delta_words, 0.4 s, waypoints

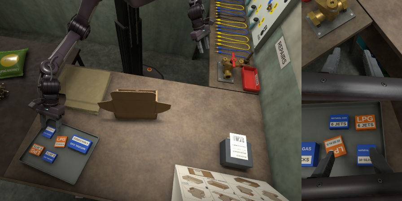R -453 783 279, -17 76 -63, -96 1 27, 68. L 339 722 754, 40 79 -47, -76 0 -65, 44. Base. Camera 857, 3 87 48, 100 -3 0

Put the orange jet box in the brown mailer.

R left 39 down 8 near 28 cw 2 tipleft 1 L right 0 B500500500
